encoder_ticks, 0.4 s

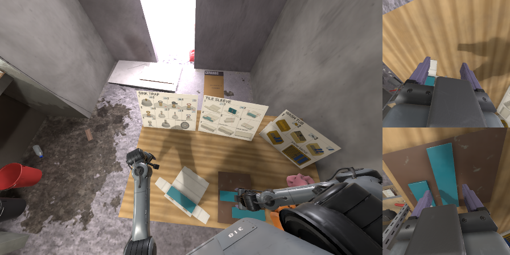R joints -23 57 -64 113 2 -53 17, 32 -253 75, 0 0 -100, 85 -53 0, 77. L joints 5 -2 -17 85 21 -90 26, 446 147 145, 0 0 -100, 50 -87 0, 76. Torso joints 699. Base. Camera 213 -27 989, 36 -18 -91, -45 -89 0
1783,2699,1317,3335,2068,1445,2244,77,2102,2029,1852,3012,2287,1029,2347,76,699,0,0,2048

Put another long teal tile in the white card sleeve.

1805,2673,1302,3279,2064,1474,2246,77,2102,2029,1852,3013,2287,1028,2348,76,699,0,0,2048
